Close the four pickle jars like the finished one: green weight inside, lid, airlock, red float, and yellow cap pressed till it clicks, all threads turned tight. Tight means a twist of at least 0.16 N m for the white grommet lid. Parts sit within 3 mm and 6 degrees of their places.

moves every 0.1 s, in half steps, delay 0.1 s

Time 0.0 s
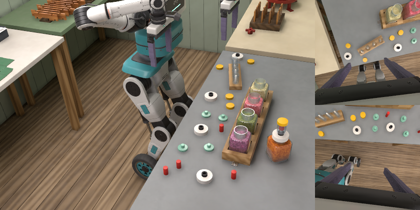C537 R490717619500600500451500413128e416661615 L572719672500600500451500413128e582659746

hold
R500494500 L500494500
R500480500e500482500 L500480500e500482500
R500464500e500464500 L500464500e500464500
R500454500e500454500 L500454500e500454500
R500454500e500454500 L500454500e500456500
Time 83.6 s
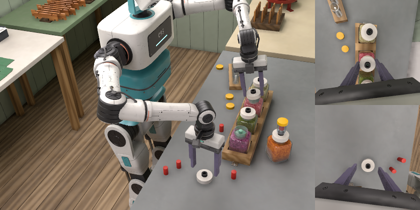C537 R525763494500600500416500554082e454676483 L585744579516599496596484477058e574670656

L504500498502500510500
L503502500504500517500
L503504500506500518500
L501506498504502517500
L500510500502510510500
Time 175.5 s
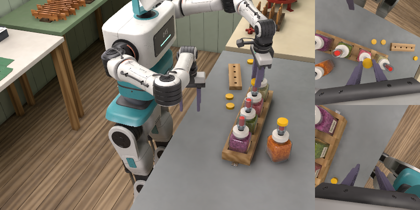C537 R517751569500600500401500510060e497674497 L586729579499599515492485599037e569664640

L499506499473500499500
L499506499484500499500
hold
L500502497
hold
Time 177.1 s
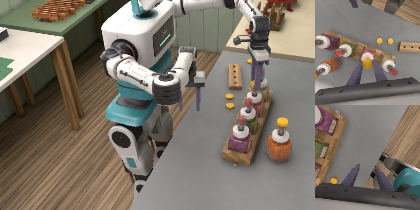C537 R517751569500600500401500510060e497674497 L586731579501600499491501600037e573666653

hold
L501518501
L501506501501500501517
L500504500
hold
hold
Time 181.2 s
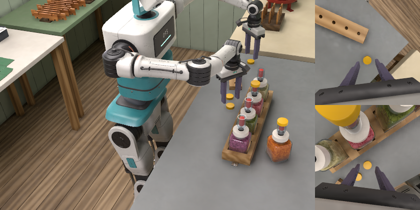C537 R565765600500600500409500459060e524685538 L606765693500600500458500591060e543682732

R500502500
R501514499
R501526499
R500536500
R500538500
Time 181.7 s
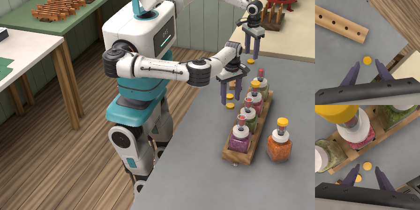C537 R565768600500600500409500459060e524687538 L606765693500600500458500591060e543682732

R500530500
R500516500
R500506500
hold
R501500499500500500460
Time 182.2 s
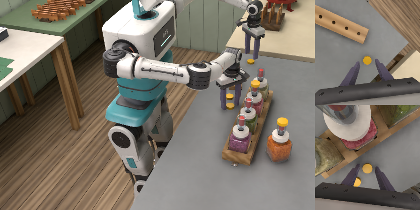C537 R565774600500600500409500459060e524690539 L606765693500600500458500591060e543682732

R500500500500500500460
R500500500500500500460
R500500500500500500460
R500500500500500500463
hold
R500498500
R500482500
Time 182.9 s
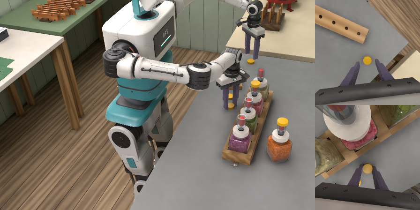C537 R565774600500600500409500459037e524690539 L606765693500600500458500591060e543682732

R500462500
R500440494
R498424487499500504500
R498412473497500506500
R498408459496500507500e491442478
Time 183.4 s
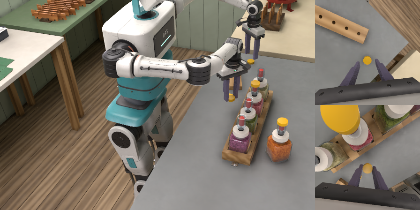C537 R565760598499600499409499459037e524684537 L606765693500600500458500591060e543682732

R499414443497500509500
R499420432499500507500
R497430422497500506500
R496436415496500507500
R497442411496500507500
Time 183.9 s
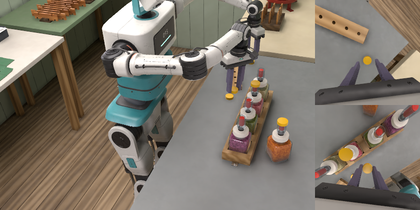C537 R564738580493600497409493459037e520671527 L606765693500600500458500591060e543682732

R500448408496500507500
R499454404496500507500
R499456404496500507500
R499458404496500507500e473472471
R497462402496500507500e471464475
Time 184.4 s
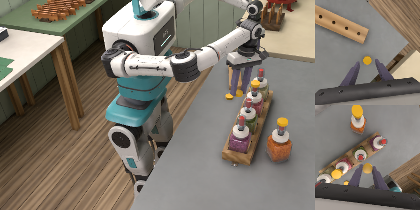C537 R564724554487599495410486459037e512665516 L606765693500600500458500591060e543682732

R498468398497500506500e471464478
R500480400497500506500e471472481
R499504415496500504500
R499528438496500504500
R499538466
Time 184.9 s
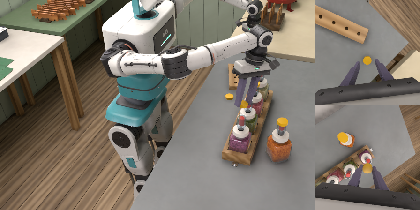C537 R564720529482598492411480460037e505658510 L606765693500600500458500591060e543682731

R500534489
R500518500
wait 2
R500500500
R500502500
R500510500
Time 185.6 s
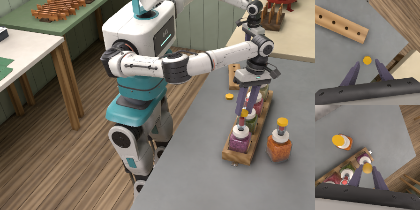C537 R564726526481598491411479460037e505661508 L606765693500600500458500591060e543682731

R500516500
R500514500
R499506499
R496500499
R494500497501500499500
